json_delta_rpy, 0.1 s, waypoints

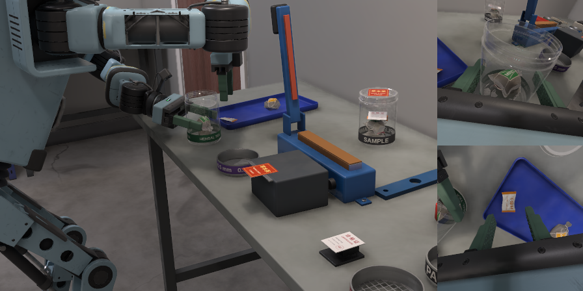R 509 -181 81, -1 0 -100, 74 67 -1, 50. L 389 -258 54, 53 -82 -21, -84 -54 1, 81. Base. Camera -311 -1431 527, 49 79 -37, 83 -55 -6

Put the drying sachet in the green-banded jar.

{"right": {"position": {"x": 0.4, "y": 0.4, "z": -23.7}, "rotation": {"roll": 0.0, "pitch": 0.0, "yaw": -7.4}}, "left": {"position": {"x": 0.2, "y": 0.2, "z": -1.8}, "rotation": {"roll": 0.3, "pitch": -0.1, "yaw": 0.0}, "grip": 0.69}, "base": {"forward": -0.1, "left": 0.2, "turn_left": 0.0}}
